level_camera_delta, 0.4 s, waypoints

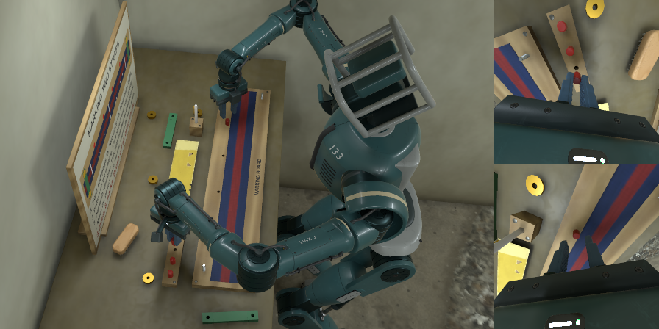R 8 1386 1319, 0 100 0, 82 0 57, 30. L -128 1386 844, 0 100 0, -83 0 56, 13. Base. Camera 2262, 4 78 62, 100 -5 0

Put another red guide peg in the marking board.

R505428579500532500500 L548491635500500500487 B500500500
